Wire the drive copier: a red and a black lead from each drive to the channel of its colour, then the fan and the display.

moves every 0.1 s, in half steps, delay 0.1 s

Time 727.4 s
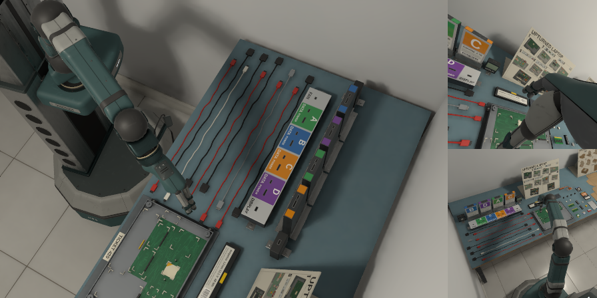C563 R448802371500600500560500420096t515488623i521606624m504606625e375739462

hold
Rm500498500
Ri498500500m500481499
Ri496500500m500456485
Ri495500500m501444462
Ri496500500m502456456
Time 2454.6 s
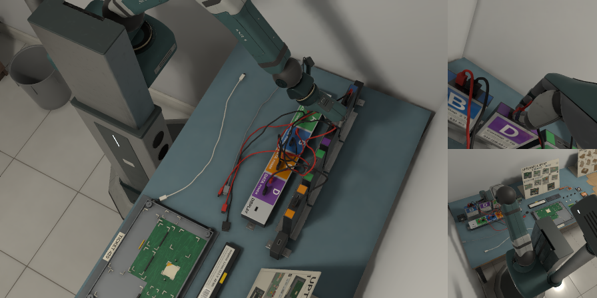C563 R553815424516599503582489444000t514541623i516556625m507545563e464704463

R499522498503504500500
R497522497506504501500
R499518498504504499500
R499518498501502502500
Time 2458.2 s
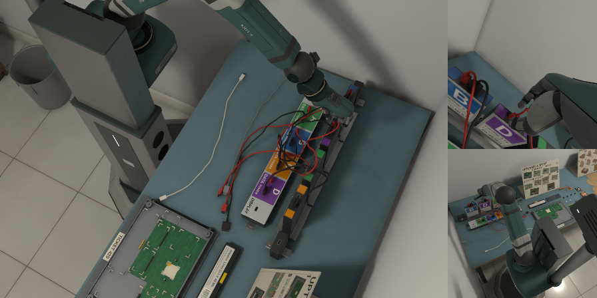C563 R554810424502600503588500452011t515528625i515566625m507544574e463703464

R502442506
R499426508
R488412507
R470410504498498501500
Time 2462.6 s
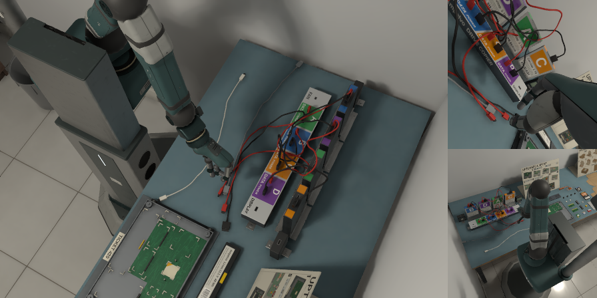C563 R470835394486595473589500455007t515531625i515563625m507544575e438699431

R501548507
R499526506500500500500
hold
hold
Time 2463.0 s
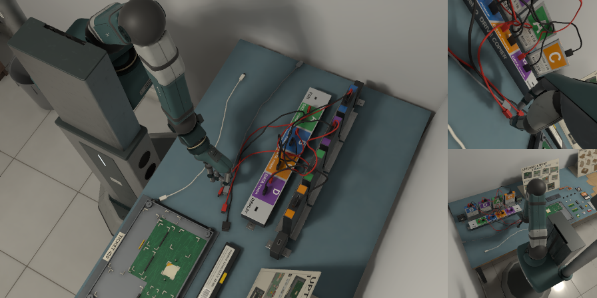C563 R470844395487595473590500456007t515531625i515563625m507544575e442705427

hold
hold
R509520508502500499500
R517540515503500497500
R513546507
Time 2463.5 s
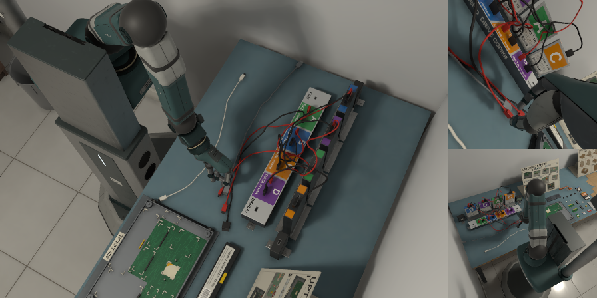C563 R471847396488596474590500456007t515531625i515563625m507544575e445709426

R503540495
R496526483498500501500
R491516479497500503500t500507500i500498501
R492516484498500504500
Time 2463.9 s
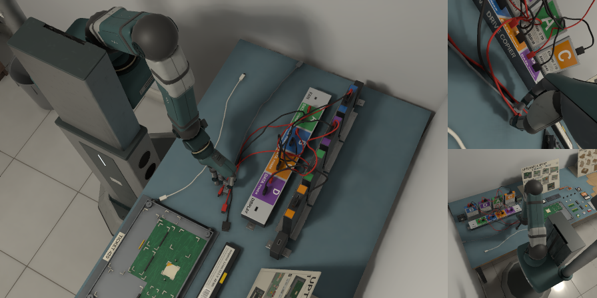C563 R472852395488596473590499456005t515531625i516559624m507544575e447713422

R492516491
Ri499504501
Rt501505498i500502500m500500499
Rt501509497i500498499m500500497
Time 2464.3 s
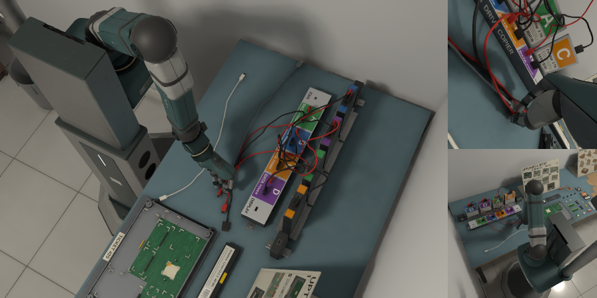C563 R472852393488595472590498456000t515536625i516556624m507544575e447713422

Rt501511496i501495499
Rm500500497
R496514498m500500497
Rt501505498i500499500m500500497
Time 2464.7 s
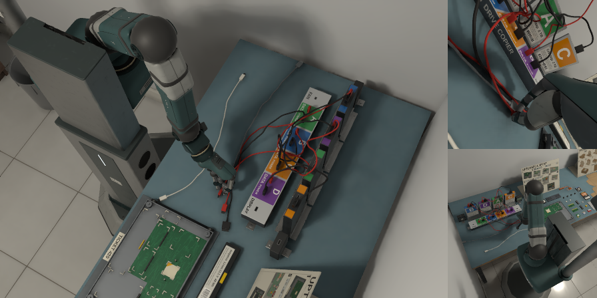C563 R472852393488595472590499456000t515538624i516555623m507544571e447713422

R499516498m500500497
hold
R499514498m500500498
R499514498
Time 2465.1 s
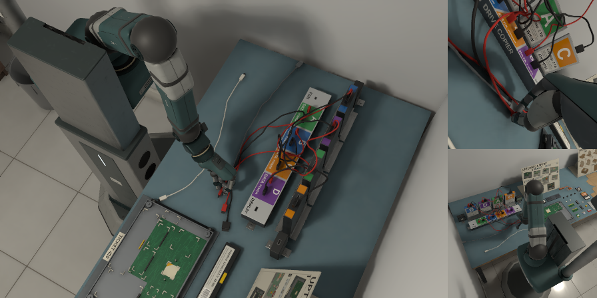C563 R472852393488595472590499456000t515537624i517554623m507544568e447713422

hold
hold
R499514498501500502500
hold
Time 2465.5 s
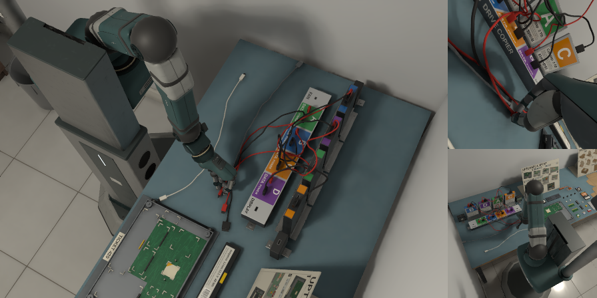C563 R473852393488595472590499456000t515536624i517553623m507544567e447713422

hold
R494514502
R490514503
R487514506
R485514507
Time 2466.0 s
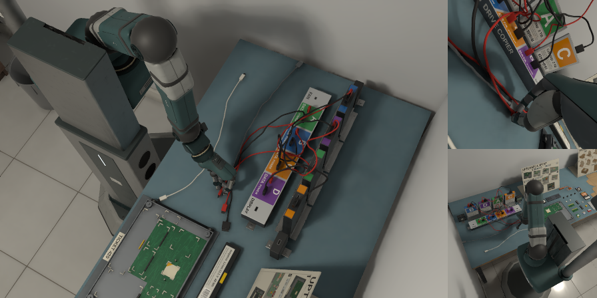C563 R472852393488595472590498456000t515537624i516555623m507544567e447713422

R485516504503500503500
hold
R491516502
hold
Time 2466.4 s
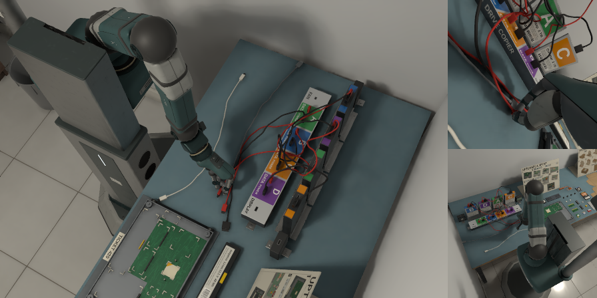C563 R471852394488595472590498456000t515540623i516558624m507544567e447713422

R491516502501498504500
R493516503494490508500
R492518506485480510500m500500499
R492518506480476511500
R492520506479474512500m500500498
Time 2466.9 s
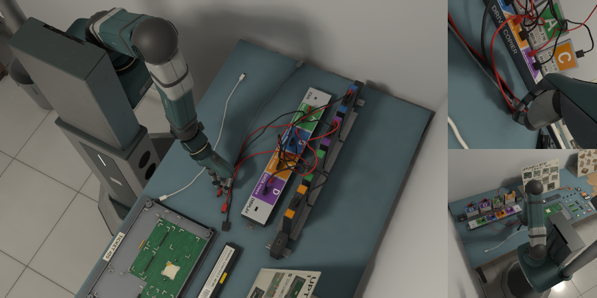C563 R471852394488592462594497465000t515540623i516558624m507544567e448715421

R492520506476474512500
R492520506476476512500t500502500i500497500
R494520505476478509500
R494520505475478507500
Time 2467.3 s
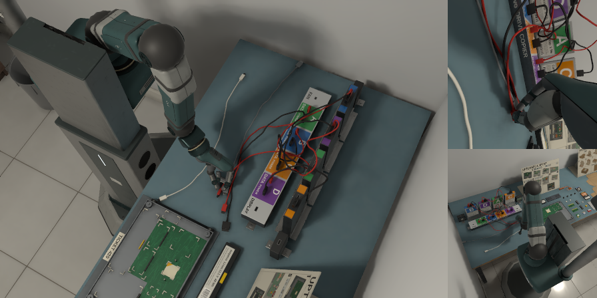C563 R471852394492582444598498482000t515541623i516558624m507544565e452720420

R494520505474480509500
R494520505475482507500
R495518504484488505500m500500501
hold
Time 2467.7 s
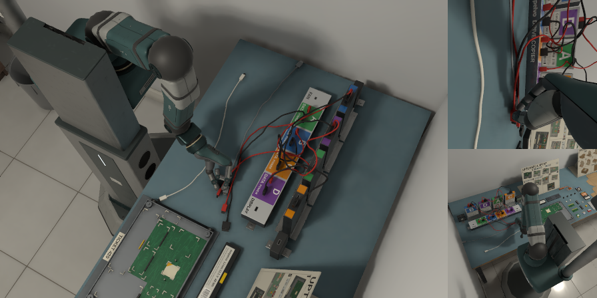C563 R470852394499569428600498496000t515541623i516559625m507544565e455728417

hold
R497516500504500505500t501503499i501495499
Rm500500501
hold
Rm499500502
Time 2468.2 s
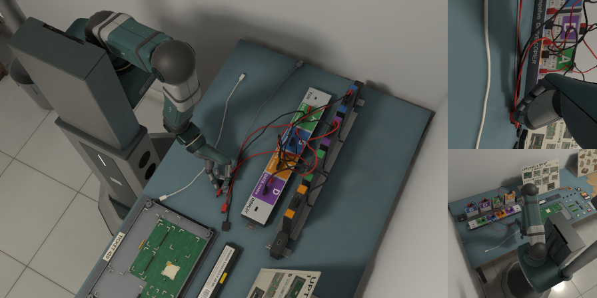C563 R470852394499568427600498497000t515541623i516559625m506544567e455728417

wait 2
R500498500503500503500t500502499i500497499
R500480500503502500500t499500500i500499500m501500499
R501462494506506498500t500497500i500503500
R498456491513510497500t500485501i499513501m500500502
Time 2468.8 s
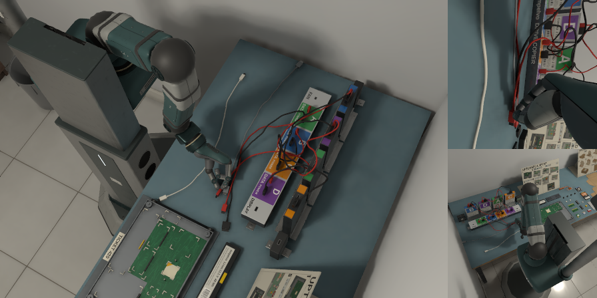C563 R470850394499569428600498496000t515542623i516557625m507544567e453723419

R497466490522516498500t500484501i499511500
R497480490529520497500i499508500
R496484488530524496500m500500502
R492484491530524496500t500497500m500500502
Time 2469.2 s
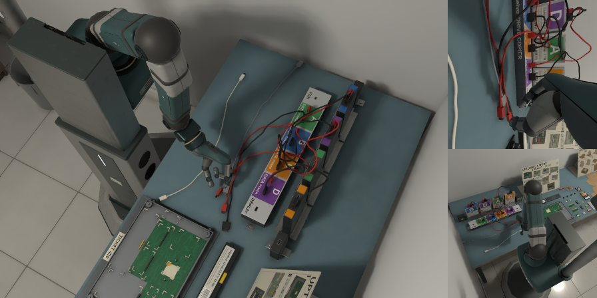C563 R470844393492580441599497483014t515527624i515568625m506544570e446711424

R491482492530526496500m500500502
R491482495526524497500m500500502
R493488498516516497500m500500502
Rm500500502
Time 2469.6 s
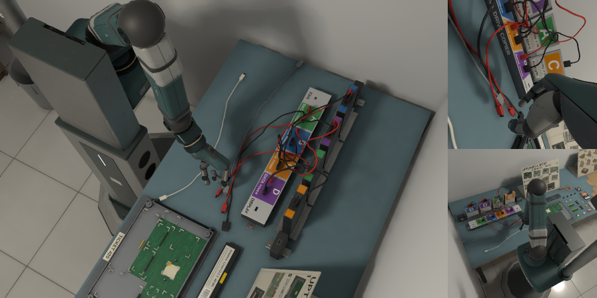C563 R467840392486590460594500466016t515525624i515569625m506544572e440703427

Rm500500502
hold
R500500497500502500500
R503498485507510497500
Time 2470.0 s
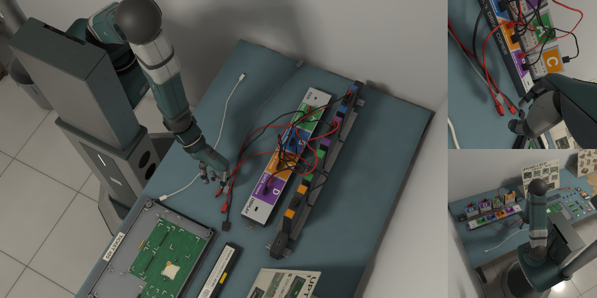C563 R467840392486591461593500464016t515525624i515569625m507543574e440703427

R506496472514522491500
R505494465517526489500
R508492468515526490500
R505494481511516494500
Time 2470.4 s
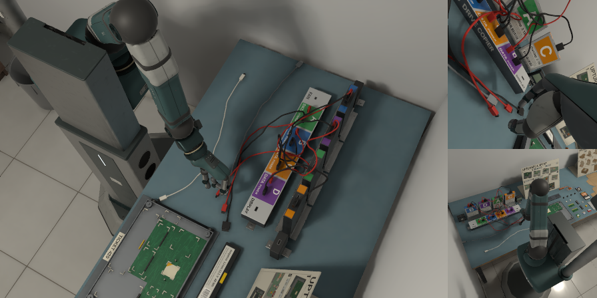C563 R469839386486596474586498449016t515525624i515569625m507543574e437702427

R502498493
hold
hold
R502500499
hold
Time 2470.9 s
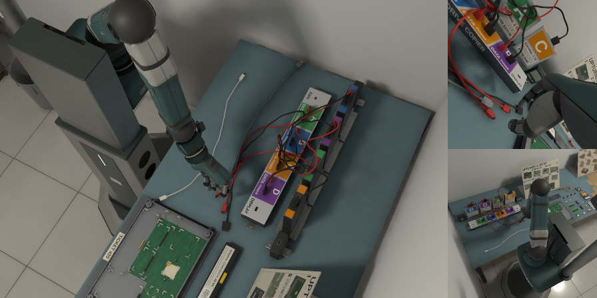C563 R469839385487596476585498447016t515525624i515569625m507543574e437702427

hold
hold
R500498500502502499500
hold
hold
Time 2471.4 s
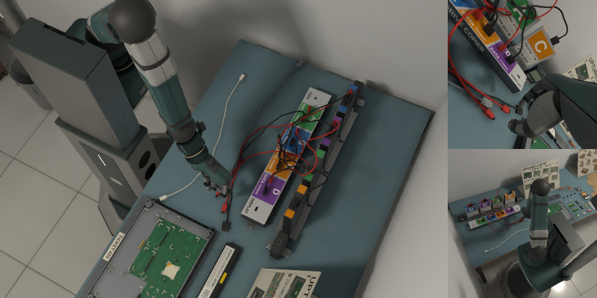C563 R469839385487596477584498446016t515525624i515569625m507543574e437702427

hold
R499520508493488503500t500504500i500496500
R497542518486478509500
R496554521486478509500
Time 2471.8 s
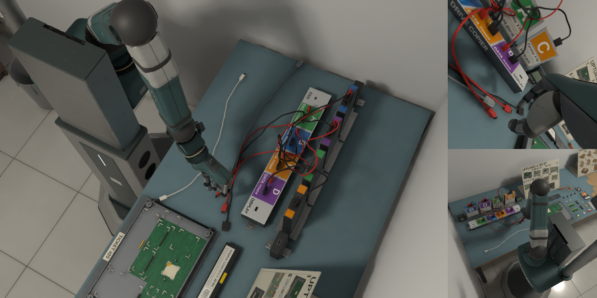C563 R469843387486595471588499453013t515527624i515567625m507543574e440706425

R495554517491484508500t500503500i500497500
R499548511497494503500t501510498i502490498m500500499
R503538510506504498500t500502500i500498500m500500501
R510522515512510496500t501512497i502487496m500500499
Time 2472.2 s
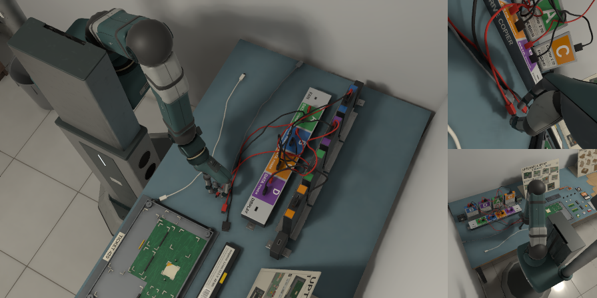C563 R469853389485594468590500457002t516534623i516560624m507543574e445714419

R512506518513512494500t500496501i499503501m500500501
R510502515509508495500t501507498i501493498m500500498
Rm500500497
Rt501499501i500502501
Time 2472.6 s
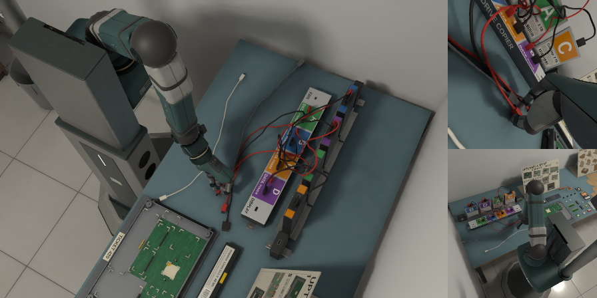C563 R471854392487596475588499453000t515536622i516556623m507543572e447714420

Rt500494502i499505502m500500497
Rt500496501i499504501
Rt501502500i500498500
Rt501508498i501493498m500500497
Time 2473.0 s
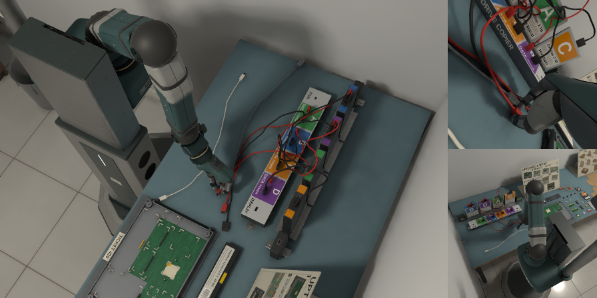C563 R471854392487596475588499453001t515534623i516558624m507544570e447714420

hold
Rt501507498i501493498m500500497
Rm500500497
Rm500500497
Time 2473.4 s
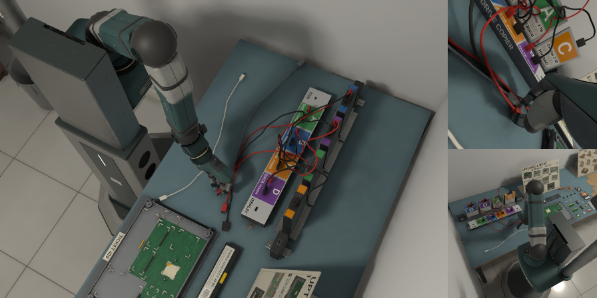C563 R471854392487596475588499453000t515537623i516556624m507544566e447714420

R500502500m500500497
Rm500501498
R502502499
hold
hold
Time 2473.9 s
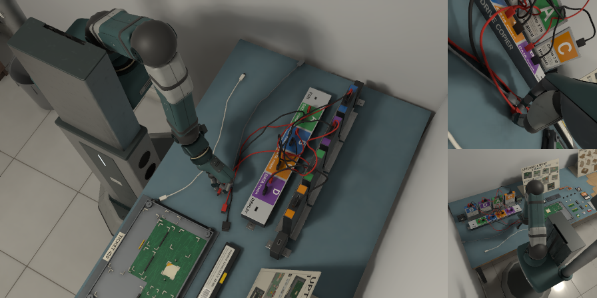C563 R471854392487596475588499453000t515537623i516555624m507545563e447714420

hold
R502502499
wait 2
R496502501
R493502503
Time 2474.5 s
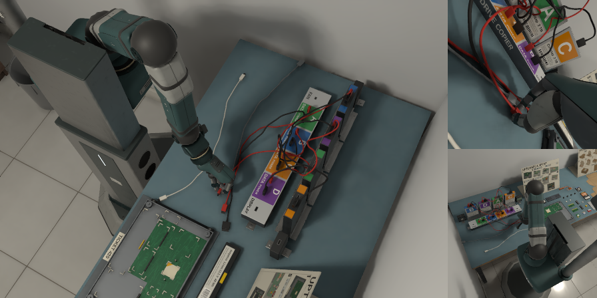C563 R471854392487596475588499453000t515536623i516555624m507545563e447714420

R488502507
R486502509
hold
R496502501
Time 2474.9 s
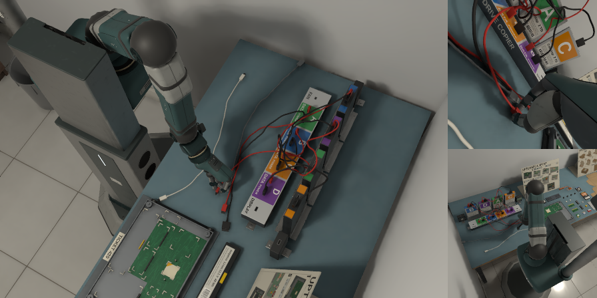C563 R469854393487596474588499452000t515537623i516556624m507545563e446714420

hold
hold
R500500500500500500500
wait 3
Rt501504499i501496499
R499502498t500501500i500499500
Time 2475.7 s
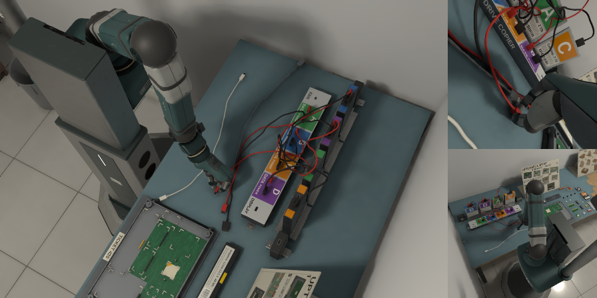C563 R469854393487596474588499452000t515537623i516555624m507545563e446714420

Rt500498500i500502500
hold
hold
hold
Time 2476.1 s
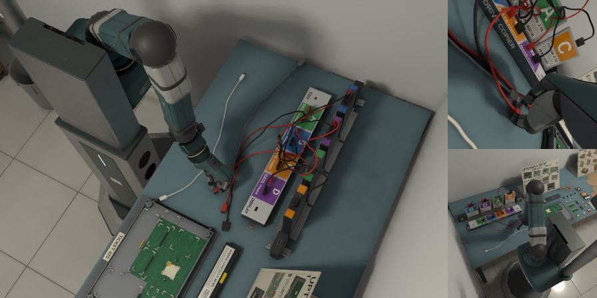C563 R469854393487596474588499452001t515535623i516556624m507545563e446714420

hold
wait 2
Ri499502500
hold
R500502503t500499500
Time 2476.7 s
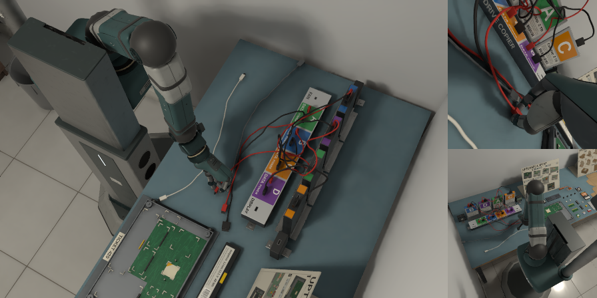C563 R469854393487596474588499452001t515535623i516557624m507545563e446714420

R502502506i499501501
R503502507502500499500
R504502507
Rt500501500
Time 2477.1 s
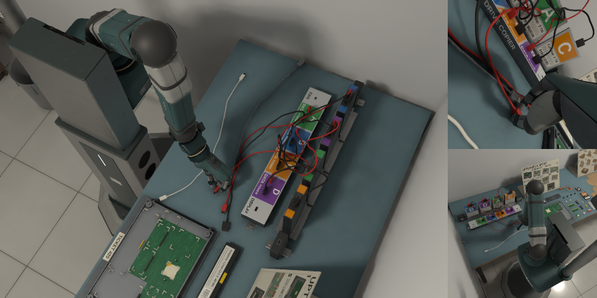C563 R469854394487596475588499452002t515534623i516558625m507545563e447714421

hold
R501502502501500502500t500500501i499500501m500499508
Rt500501501i500498501m499499511
Ri500497501
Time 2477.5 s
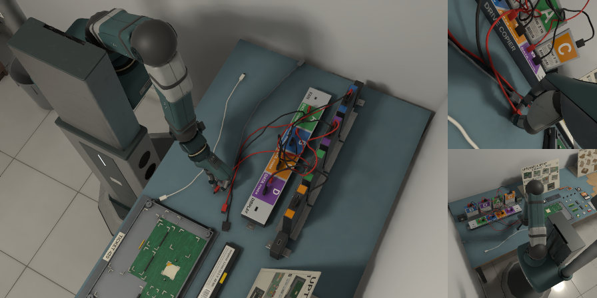C563 R470853395487596475588499452001t515534624i516557625m507543570e447714421

Rt500503501i500496500
Rt500499500
Rt501503499i501496498
Rt501507498i501492497m500500497
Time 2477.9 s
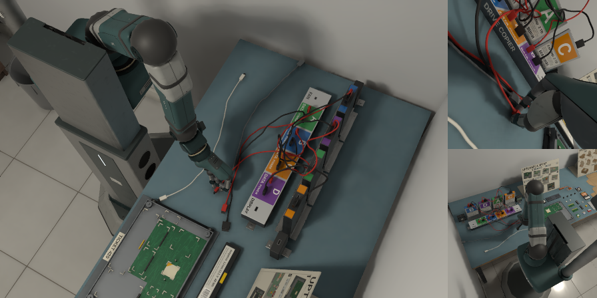C563 R470853394487596475588499452000t515535624i516556626m506544574e447714421

Rt501510497i502490496
hold
Rt501509497i502490496m500500497
R498504501m500500497
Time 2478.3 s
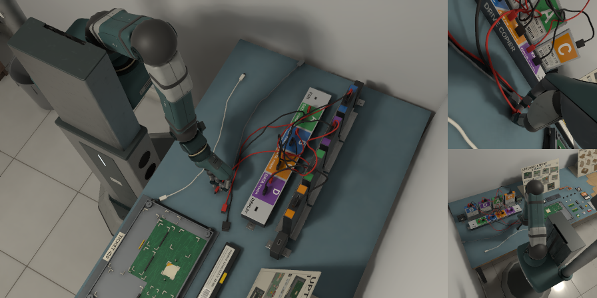C563 R470853395487596475588499452000t515537624i516555625m506544571e447714421

hold
Rm500500497
hold
Ri501490497m500500497
hold
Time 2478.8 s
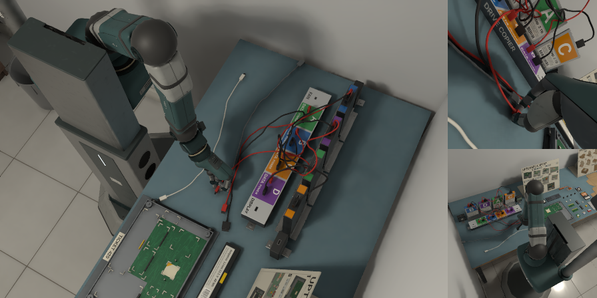C563 R470853395487596475588499452000t515537624i516555625m506544567e447714421

Rm500500497
hold
hold
R498504504491488505500i502491497m500501498
R497506505481476508500t501507498i501493497
